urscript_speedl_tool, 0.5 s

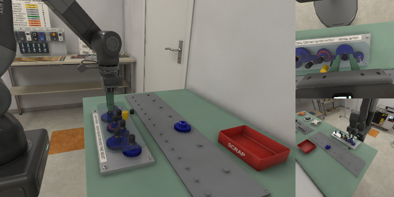R -133 265 614, 0 100 0, -33 0 94, 29. Base. Camera 323, 1 35 93, 100 -3 0

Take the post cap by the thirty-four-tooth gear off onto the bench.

speedl(in_tool([0.001, 0.000, 0.003, -0.01, -0.02, -0.02]), a=5)
rq_move(255)
set_base([0.000, 0.000, 0.000])
